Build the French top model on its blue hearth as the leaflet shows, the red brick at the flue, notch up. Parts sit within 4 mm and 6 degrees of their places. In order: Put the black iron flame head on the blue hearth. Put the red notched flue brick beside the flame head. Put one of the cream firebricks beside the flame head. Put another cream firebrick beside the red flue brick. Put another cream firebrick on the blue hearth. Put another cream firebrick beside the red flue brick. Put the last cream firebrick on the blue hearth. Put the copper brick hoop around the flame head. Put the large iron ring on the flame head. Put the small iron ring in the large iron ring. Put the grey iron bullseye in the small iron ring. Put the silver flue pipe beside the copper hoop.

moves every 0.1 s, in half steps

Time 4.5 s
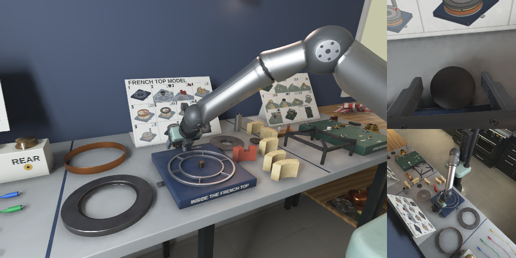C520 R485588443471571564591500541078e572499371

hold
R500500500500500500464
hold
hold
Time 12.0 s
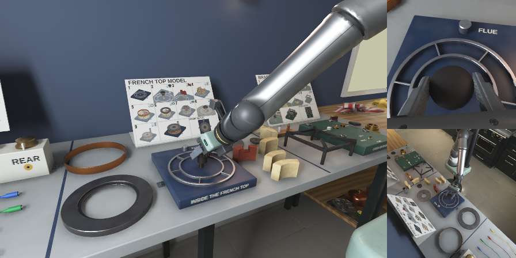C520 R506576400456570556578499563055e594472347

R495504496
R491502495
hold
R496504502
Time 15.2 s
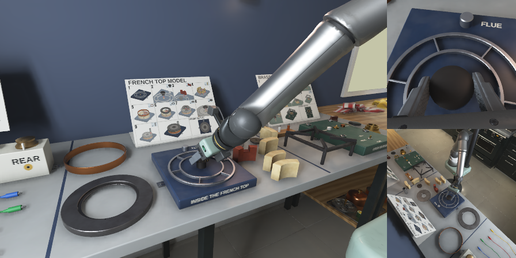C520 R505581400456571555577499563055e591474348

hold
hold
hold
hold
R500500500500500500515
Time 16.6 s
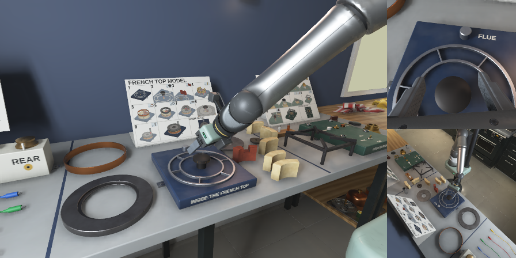C520 R505570400456571555578499563070e597471348

R500470500
R500484500
hold
hold
hold
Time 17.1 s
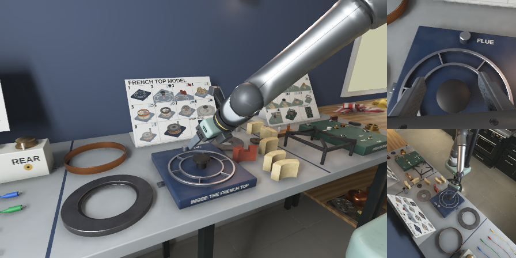C520 R505567400456571555577499563070e600469348

R500500503
R504500511500496500500
R512500524500492500500
R520500536498490499500
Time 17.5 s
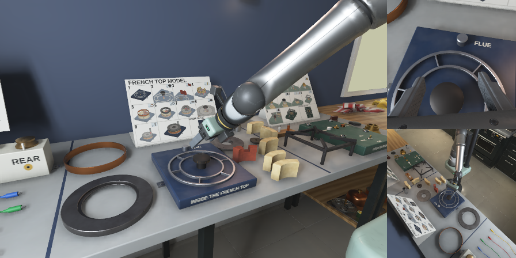C520 R507567404454571553575499566070e600469349

R528500545500486497500
R538500552501482498500
R547500557500478497500e535490530
R556500556498476499500e543488536
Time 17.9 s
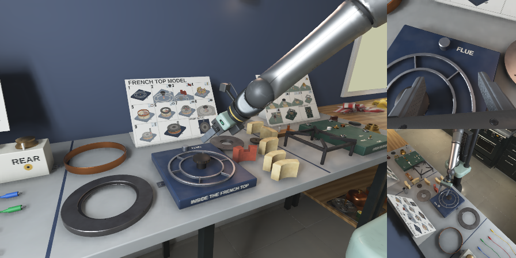C520 R516567416448572546564498577070e606467354

R567500554498474499500e545488530
R574500545500472497500e547488521
R581500540500472500500e548490517
R585502528500472500500e549490512
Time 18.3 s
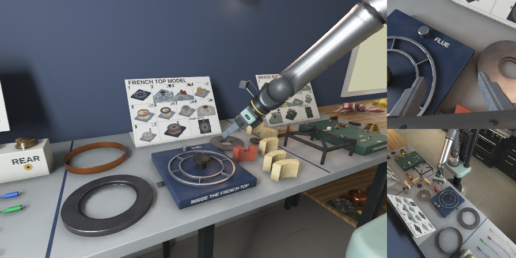C520 R531567425441573535549497587070e617464360

R585500518499472502500e547490508
R584500507499474502500e543492503
R580498501499476502500e538492499
R571498494499478502500e534494499
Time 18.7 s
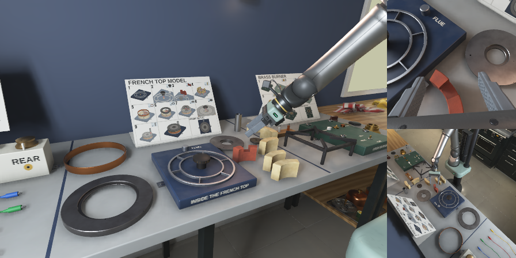C520 R552567427434572521528498596070e627462360

R563498491498482503500
R551498489498484503500
R537498488499488502500
R523498493499492502500
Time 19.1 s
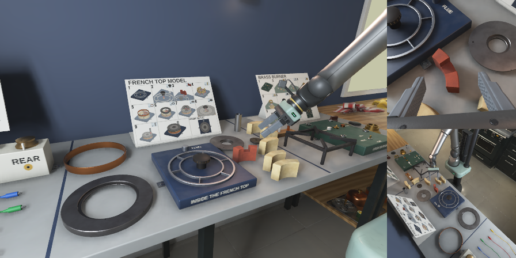C520 R562566424430571513518500598070e632461359

R514500495
hold
R500500500
hold
hold
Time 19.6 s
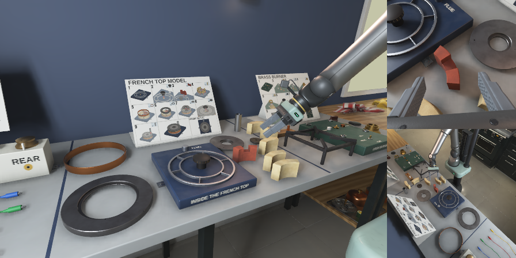C520 R563566424430571512517500599070e632461359

R485522503500498500476
R469546507
R461562508501496498500
R465564506
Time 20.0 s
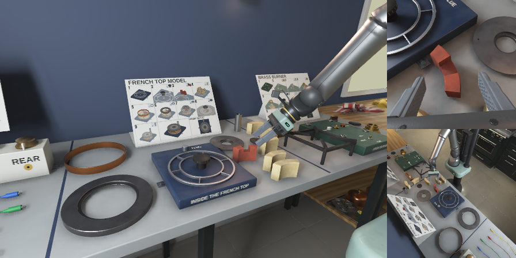C520 R556577425430571510514500599070e627464367

R479552504500498500500e479522550
R492536501
R500518500
hold
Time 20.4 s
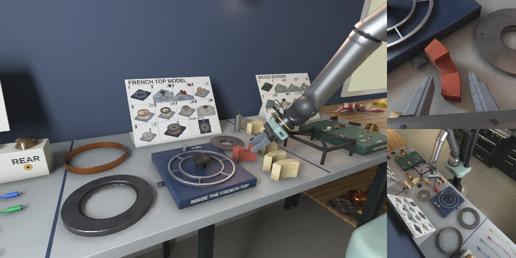C520 R554583426430571510514500599046e623468375

hold
R500500500500500500467
hold
hold
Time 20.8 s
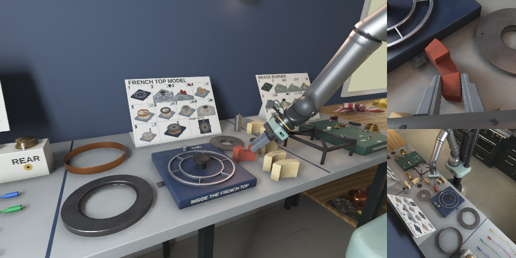C520 R554583425430571510514500599025e623468375

hold
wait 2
R499472502
R494444501
R468434495500496500500
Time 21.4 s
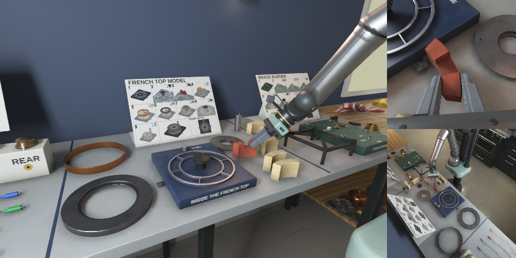C520 R554577426430571510514500599025e625466371

R438442492500492500500
R416460491502488501500
R405480489500486503500
R399492490499486502500
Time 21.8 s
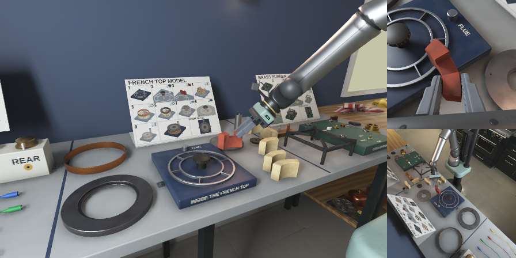C520 R537569424430571504505500600025e621466370

R399494487499486502500
R399492487500486503500
R402494490502488501500
R412498490502488501500
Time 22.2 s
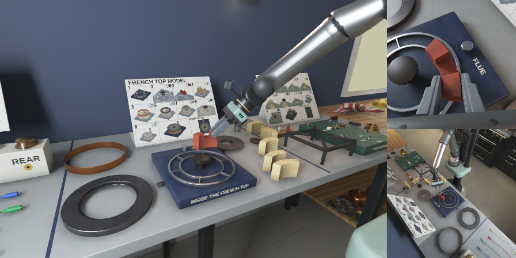C520 R517568421430571497496500600025e610472375

R423504491500490503500
R452518496499494502500
R481526498
R498516499
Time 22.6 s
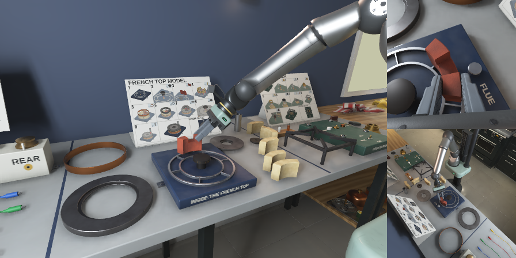C520 R503571420430571492489500599025e602477379

R502504501
hold
R500500500
hold
R501502498
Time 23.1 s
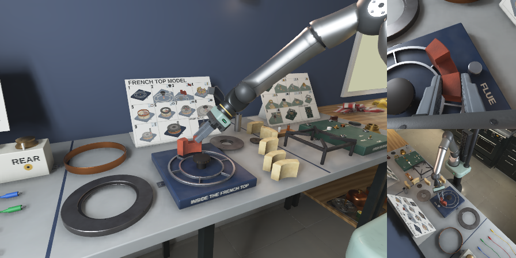C520 R503572420430571493489500599025e602478379

R501506498
R501508498
R500510500
R500510500
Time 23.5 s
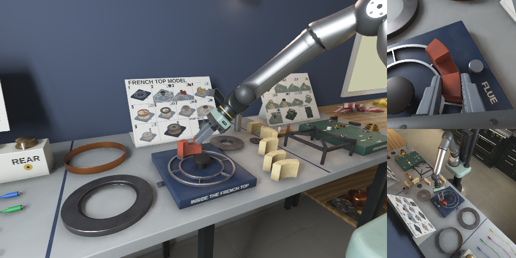C520 R503574419430571493489500599025e602478380

R501508498
R500498500
hold
hold
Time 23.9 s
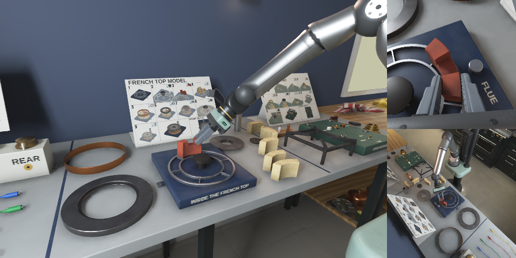C520 R503574419430571493489500599025e602478380

hold
hold
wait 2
R503498500
R503500500
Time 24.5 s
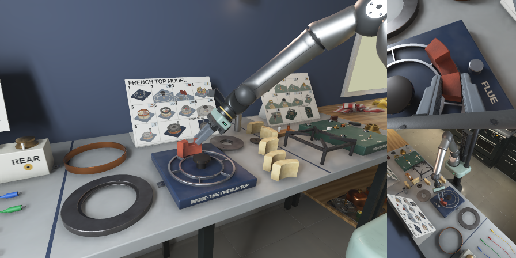C520 R503574419430571493489500599025e602478380

R501504498
R501510498
R501512498
R501512498
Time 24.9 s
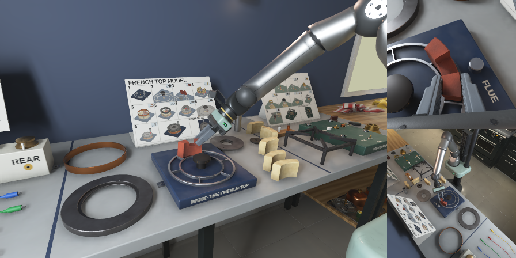C520 R503575419429570492490500599026e602478381

R498498499501500498500
hold
hold
hold
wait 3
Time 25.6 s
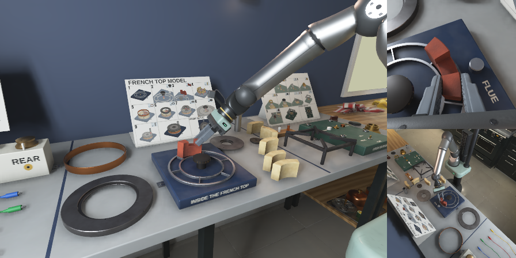C520 R503575419430571493490500599025e602478380

R500502500
R500504500
R500506500
hold
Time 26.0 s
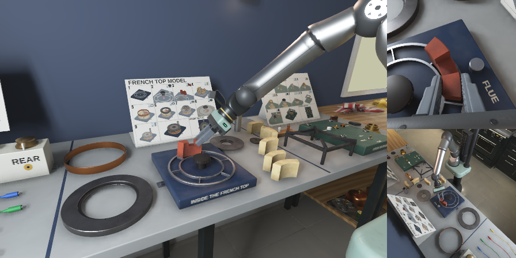C520 R503575419429570492490500599025e602479381

hold
R498506499
R500506500
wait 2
R498506499502498497500
hold
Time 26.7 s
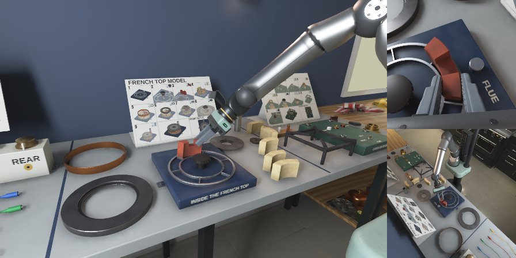C520 R503575419429570492489500599025e602479381

hold
R501504498501498498500
R501506498
R500506497
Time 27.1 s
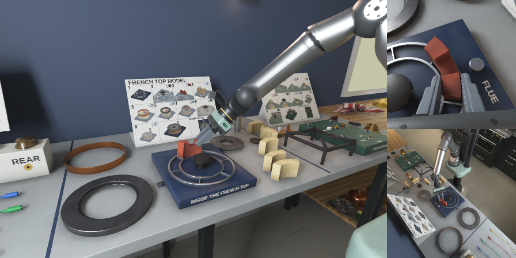C520 R503575419429570492488500599025e602479382

R499504494
R501506493
R498506493
R495506496
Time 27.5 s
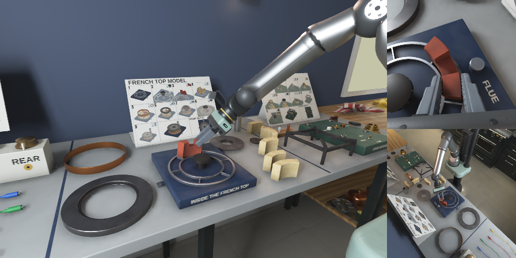C520 R503575419429570492489500599025e602479381

hold
R494506498
hold
R498504499
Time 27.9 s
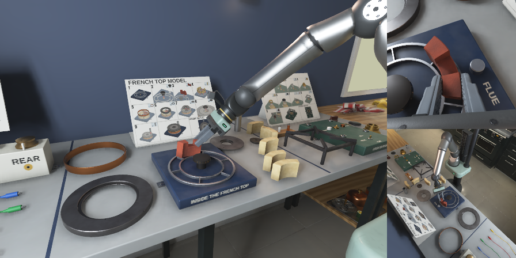C520 R503575419429570492488500599025e602479382

R502506501
R503506502
R506506502
R509506502
R510506503
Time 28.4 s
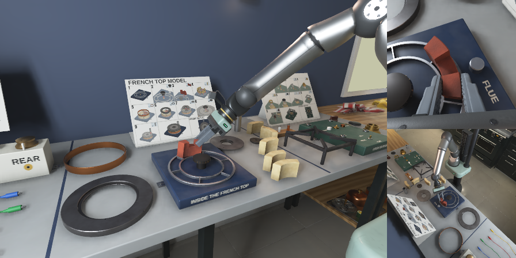C520 R503575419429570492488499599025e602479382

hold
R503504500
R501504498
R501506496
R499504494
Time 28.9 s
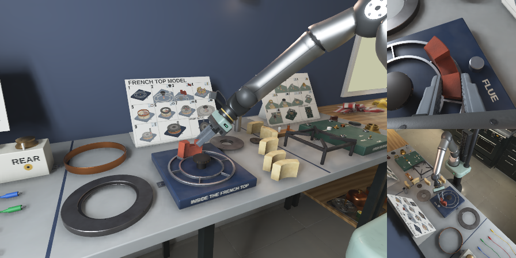C520 R504575419429570492488499599025e603479382

R496506495
R495506494
R493504492
R492504491
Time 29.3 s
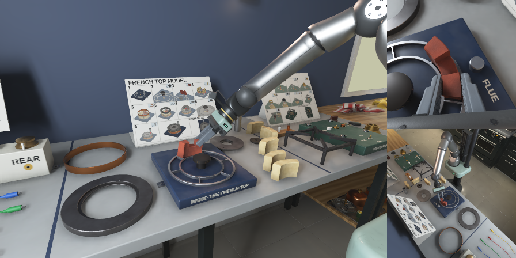C520 R503575419429570492488499599025e603479381

R489506491
R489506491
hold
R498506493
R498506496
hold
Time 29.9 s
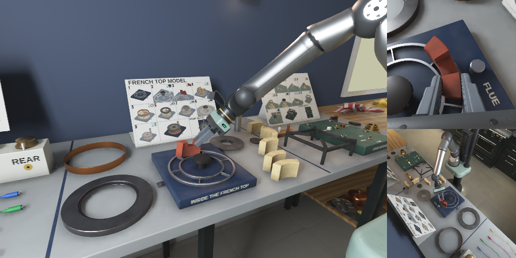C520 R502575419429570492488499599025e602479381

R500506497
R500506500
R502506501
R504506505
R505506506
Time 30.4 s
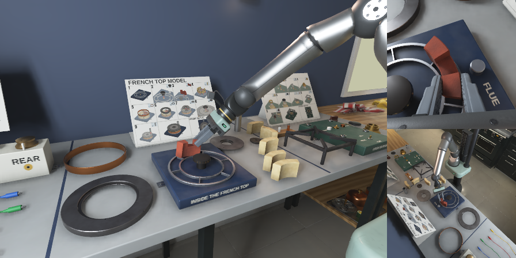C520 R502575419429570492488500599025e602479382

R508506506
R508506506
R507506508
R505504504
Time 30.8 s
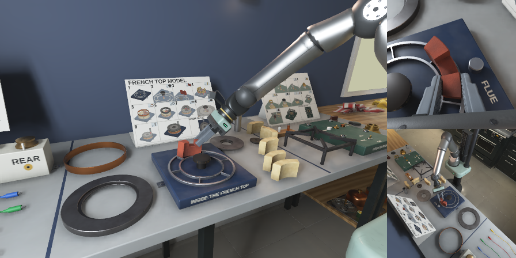C520 R503575420429570491487500599025e602479382

R505506504
R508506503
hold
R504504501
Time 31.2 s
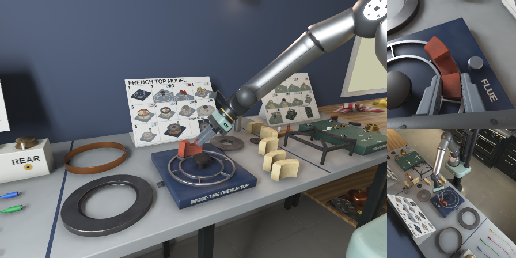C520 R504575420429570491488500599025e603479382

R504506498
hold
R502504497
R501504493
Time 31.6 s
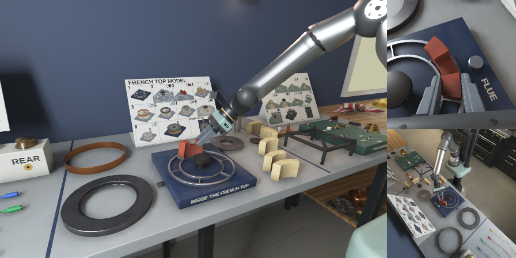C520 R504575420429570492488499599025e603479382

hold
R498506493
R496506492
R494504488
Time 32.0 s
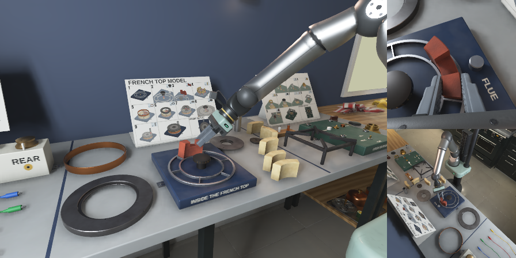C520 R504576419429570493489499599025e603478381

R491506488
R493506487
R491506485
R491506485
